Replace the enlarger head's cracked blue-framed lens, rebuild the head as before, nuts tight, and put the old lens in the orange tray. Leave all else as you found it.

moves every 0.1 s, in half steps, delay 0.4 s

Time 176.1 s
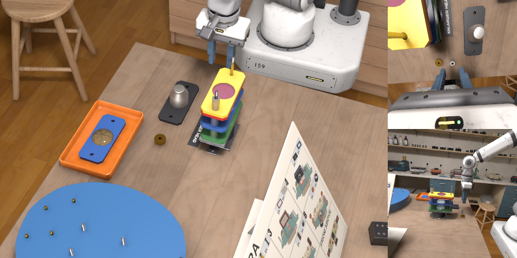C550 R519733498500600500407500536032e561628553

hold
R497512497500500500494
R497524497
R497530497
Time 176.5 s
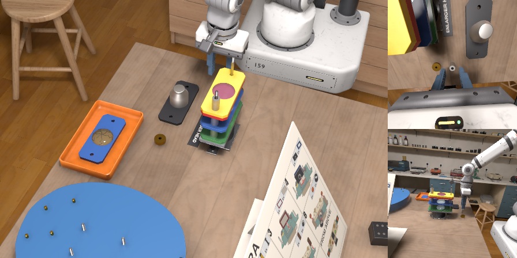C550 R519739499500600500407500537032e559628550

R498530499
R498528499
R497522497
R497512497
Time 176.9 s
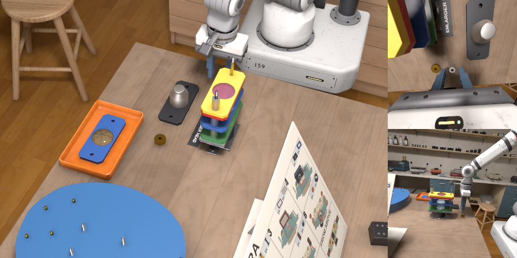C550 R519742498500600500407500537028e558629549

R498504499
hold
R497500497500500500474
R497502497
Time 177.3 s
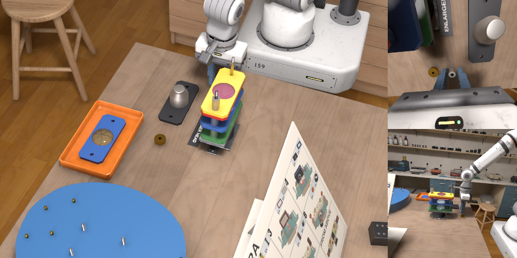C550 R519747499500600500407500537026e556630546

hold
hold
hold
hold
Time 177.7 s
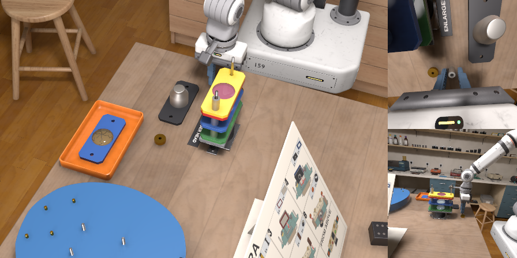C550 R519748499500600500407500537024e556630546

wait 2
R497490497
R499476496
R499450496
R498426492
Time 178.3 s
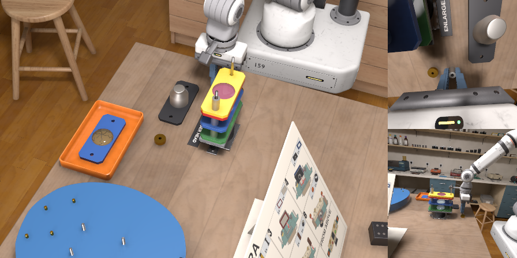C550 R519748499500600500407500537015e556630546

R499410484
R501406473
R501404468
R501404468
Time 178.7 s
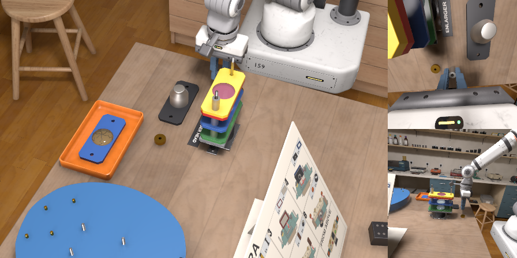C550 R519742498500600500407500537015e558629549

R502404470
R502404470
R503404468
R504410462
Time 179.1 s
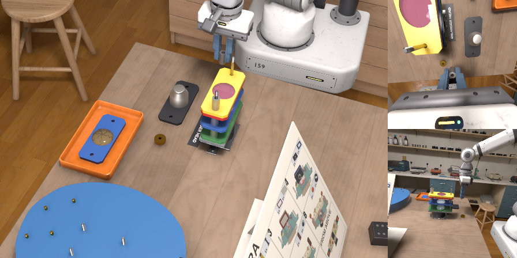C550 R520719493500600500407500537015e563628555

R505438438
R507472421499498498500
R505512436
R501536468
